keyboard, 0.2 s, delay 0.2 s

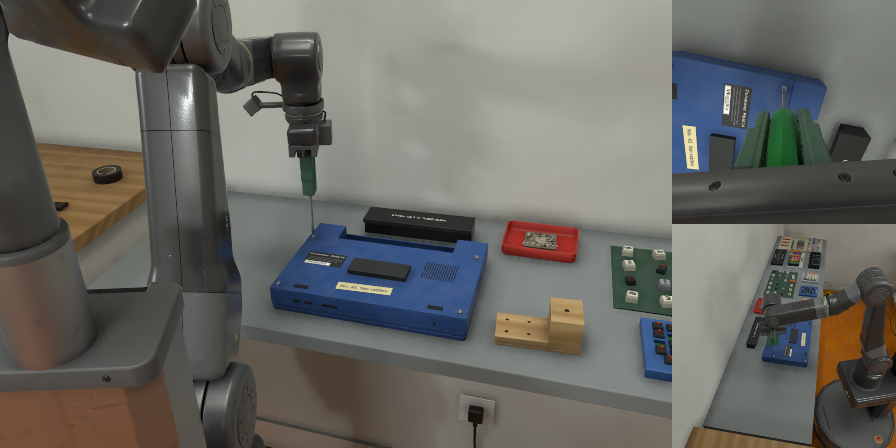R -72 465 1021, 0 100 0, 5 0 100, 24. Base. Camera 1438, -3 47 88, 100 5 0

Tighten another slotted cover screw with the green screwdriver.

> f3 q18 x24
